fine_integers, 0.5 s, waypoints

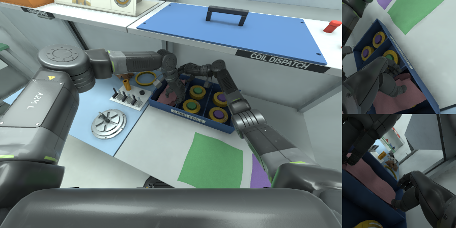R 668 -75 97, 34 37 -86, 26 85 47, 41, tips 15 19 125, 21 75 125, 4 75 125, -13 76 122, -28 78 109. L 503 -6 95, 21 30 -93, 34 87 36, 41, tips 15 -19 125, 21 -75 125, 4 -75 125, -13 -75 121, -27 -78 110. Base. Head 0 54. Camera 85 -1 575, 55 0 -84, 0 -100 0
66847,-7493,9671,4847,27443,6375,4147,1527,1884,12461,2066,7517,12535,369,7545,12513,-1279,7608,12187,-2761,7847,10916,50336,-622,9465,5732,28926,5106,4063,1520,-1927,12481,2109,-7480,12522,404,-7499,12525,-1259,-7534,12143,-2717,-7779,10973,0,0,0,5,9485

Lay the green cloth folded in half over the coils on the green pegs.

46589,-8209,10775,5536,29757,2471,7716,1527,84,12461,2066,9317,12536,369,9245,12513,-1280,9418,12189,-2771,9513,10739,30207,-1070,10739,5967,30270,1889,7817,1519,23,12469,2109,-9280,12521,404,-9299,12524,-1259,-9334,12143,-2716,-9461,10761,-2,1,-4,-6,9482
